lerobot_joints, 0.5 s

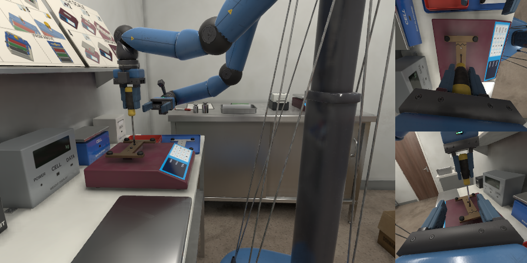R joints 38 8 67 83 -103 74, 472 -252 211, 40 91 -6, 91 -40 0, 70. L joints -37 41 58 0 -100 103, 547 -138 243, 0 -1 -100, -91 41 0, 31. Torso joints 831. Base. Camera 463 740 363, -16 -96 -25, -99 17 -1
{"right_j1.pos": 38.4, "right_j2.pos": 8.3, "right_j3.pos": 67.0, "right_j4.pos": 82.7, "right_j5.pos": -103.1, "right_j6.pos": 73.9, "right_grip.pos": 75, "left_j1.pos": -36.9, "left_j2.pos": 41.4, "left_j3.pos": 58.5, "left_j4.pos": 0.4, "left_j5.pos": -99.9, "left_j6.pos": 103.0, "left_grip.pos": 33, "t1.pos": 831.0, "forward.pos": 0.0, "left.pos": 0.0, "turn_left.pos": 0.0}

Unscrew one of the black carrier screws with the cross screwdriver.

{"right_j1.pos": 38.4, "right_j2.pos": 8.3, "right_j3.pos": 67.0, "right_j4.pos": 82.7, "right_j5.pos": -103.1, "right_j6.pos": 73.9, "right_grip.pos": 75, "left_j1.pos": -37.1, "left_j2.pos": 40.6, "left_j3.pos": 60.5, "left_j4.pos": -0.1, "left_j5.pos": -101.1, "left_j6.pos": 62.0, "left_grip.pos": 0, "t1.pos": 831.0, "forward.pos": 0.0, "left.pos": 0.0, "turn_left.pos": 0.0}
